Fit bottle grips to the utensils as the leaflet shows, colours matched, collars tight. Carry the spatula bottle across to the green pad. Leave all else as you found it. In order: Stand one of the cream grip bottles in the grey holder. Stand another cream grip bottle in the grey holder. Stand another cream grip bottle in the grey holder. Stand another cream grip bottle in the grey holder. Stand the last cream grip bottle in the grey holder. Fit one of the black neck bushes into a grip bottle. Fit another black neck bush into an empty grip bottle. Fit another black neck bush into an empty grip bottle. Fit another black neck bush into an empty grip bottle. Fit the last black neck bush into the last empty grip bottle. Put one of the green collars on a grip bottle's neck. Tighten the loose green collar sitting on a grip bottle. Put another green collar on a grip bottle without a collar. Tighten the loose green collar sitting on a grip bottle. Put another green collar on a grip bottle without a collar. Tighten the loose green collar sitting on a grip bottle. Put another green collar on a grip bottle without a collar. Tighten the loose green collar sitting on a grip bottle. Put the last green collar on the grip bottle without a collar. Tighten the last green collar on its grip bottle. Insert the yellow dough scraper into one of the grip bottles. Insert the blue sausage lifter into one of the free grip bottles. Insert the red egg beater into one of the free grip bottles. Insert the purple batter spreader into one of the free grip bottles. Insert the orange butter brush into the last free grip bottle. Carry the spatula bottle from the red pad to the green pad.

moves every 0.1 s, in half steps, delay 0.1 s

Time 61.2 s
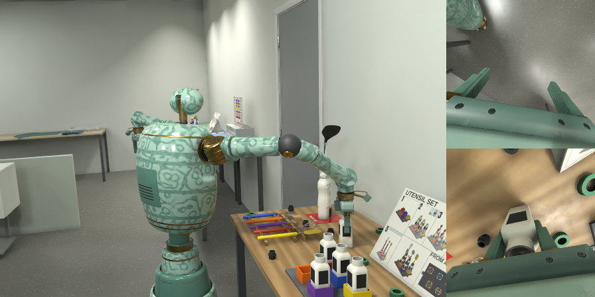C509 R622655650500600500486500401049e563560634 L373601868500600500437500577110e436563838

R494454497
R479434491
R462430485500498500500e452486431
R456444483500496500500e447508426
R460464486e459512447
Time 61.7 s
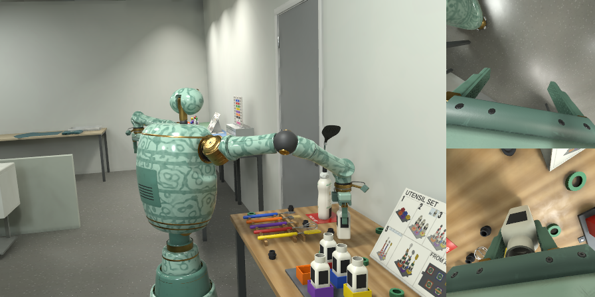C509 R616640647501600500487500401049e554557621 L373601868500600500437500577110e436563838

R464476488499496503500e472490470
R464476488499494503500e473464481
R454470480498494501500e473438488
R437464464498494501500e455416486
R419458449500492500500
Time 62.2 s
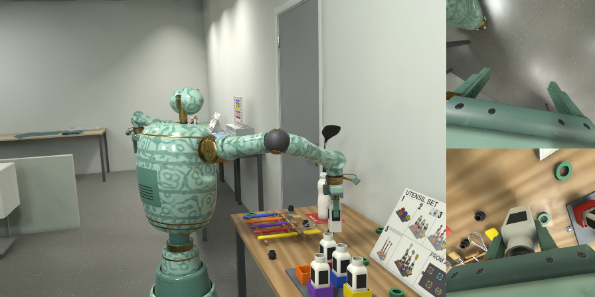C509 R606634644501600500491500400049e545546615 L373601868500600500436500577110e436563838

R413458439501492502500
R415462433499492503500
R421466428499492503500
R426468420499490503500
R432472415501490502500
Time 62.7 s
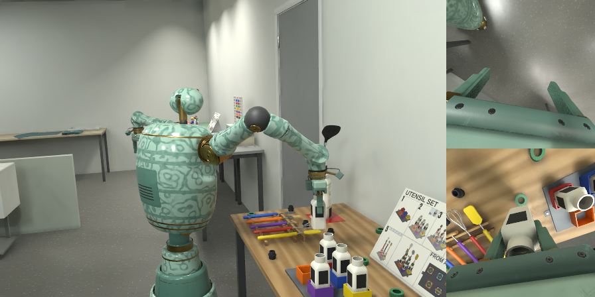C509 R585624627501600500498500400049e525527610 L373601868500600500437500577110e436563838

R438476409500490500500
R446482404498490501500
R452488398498492501500
R459498394498492501500
R468510394498490501500
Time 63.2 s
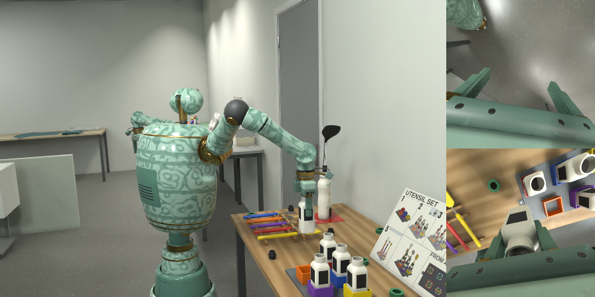C509 R570620600501600501508501400049e510525606 L373601868500600500437500577110e436563838

R478526403498490501500
R484544415498492501500
R490560432498492501500e509550475
R494568453497492499500
R499562473497494499500
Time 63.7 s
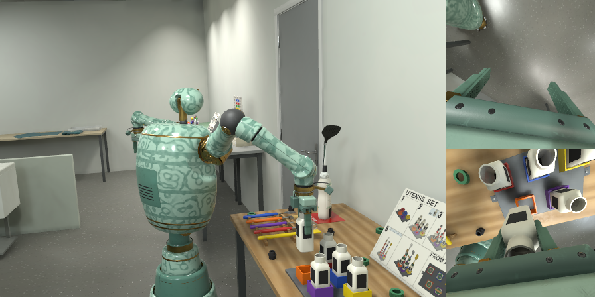C509 R566631581500600501515501401049e510536600 L373601868500600499437500577110e436563838

R500546488
R503524496
hold
R500498500
R500498500500498500500
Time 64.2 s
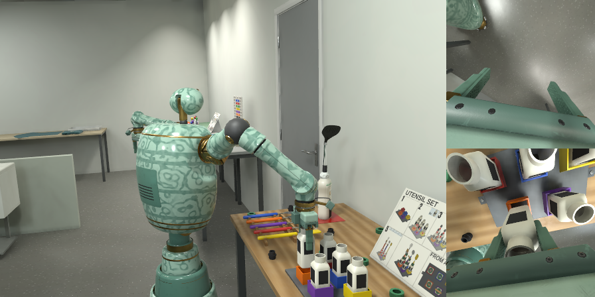C509 R566639578500600500516500401049e512539599 L373601868500600500437500577110e436563838

hold
hold
R504514503
R509528504
R508532502
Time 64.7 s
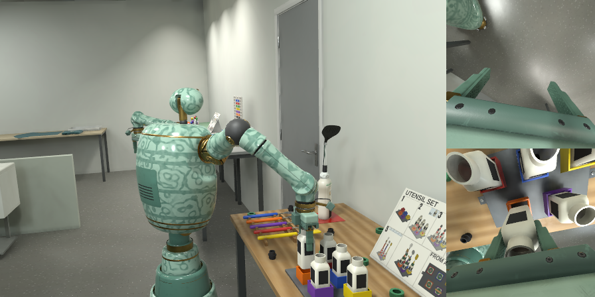C509 R567642579500600500517500402049e514541599 L373601868500600500437500577110e436563838

R503528501
R500528500
R498532501
R500536500
R500534500
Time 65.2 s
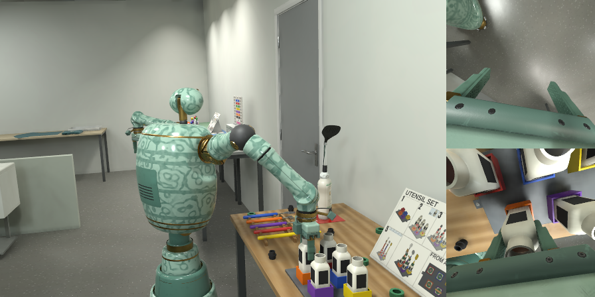C509 R567650579500600500517500401049e518546598 L373601868500600500437500577110e436563838

R500520500
hold
hold
R499502498500500500525
hold
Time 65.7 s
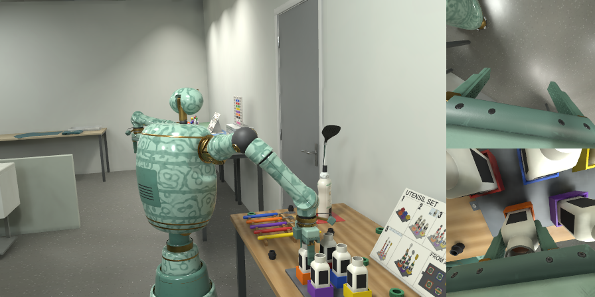C509 R567653579500600500517500401075e519548598 L373601868500600500437500577110e436563838

hold
hold
R500484500
R500456500
R498426501e467460502
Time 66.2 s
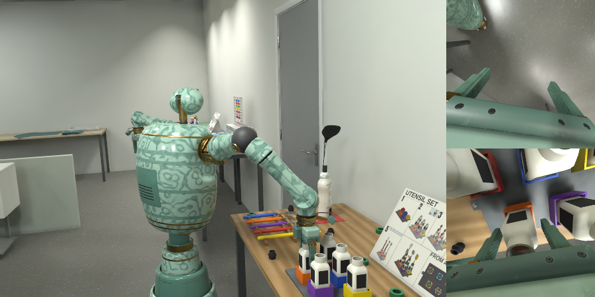C509 R567649579500600500517500401074e517545599 L373601868500600500437500577110e436563838

R496404505
R493404513502500499472
R488420523
R480450539
R472478557
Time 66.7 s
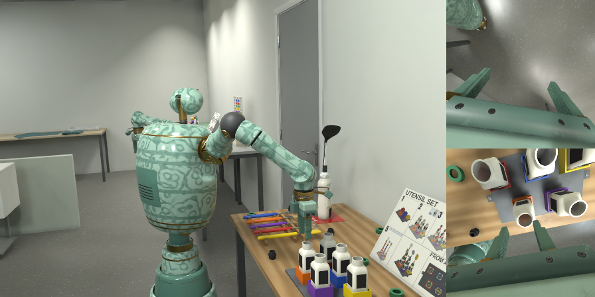C509 R564628585501600500517500402046e508532601 L373601868500600500437500577110e436563838

R467508571
R462534583
R457556588e507494505
R459566587e523504503
R462572583e541510504
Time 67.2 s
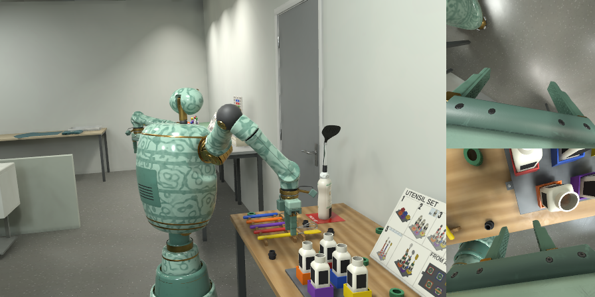C509 R553640607501600500517500402046e508528604 L373601868500600500437500577110e436563838

R463574581500500500500e557514507
R461572581e562526504
R459572582e554544495
R466562570
R475548553
